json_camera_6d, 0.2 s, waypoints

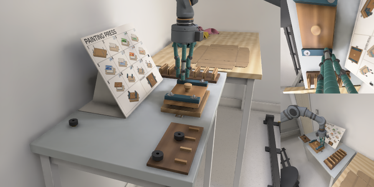R 171 -74 1073, 2 93 38, -92 17 -36, 27. Base. Camera 416, -2 -93 -37
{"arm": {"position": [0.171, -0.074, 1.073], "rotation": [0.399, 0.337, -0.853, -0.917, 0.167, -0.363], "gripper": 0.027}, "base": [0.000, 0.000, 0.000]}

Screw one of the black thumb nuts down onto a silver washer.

{"arm": {"position": [0.170, -0.075, 1.072], "rotation": [0.918, 0.132, -0.375, -0.397, 0.351, -0.848], "gripper": 0.034}, "base": [0.000, 0.000, 0.000]}
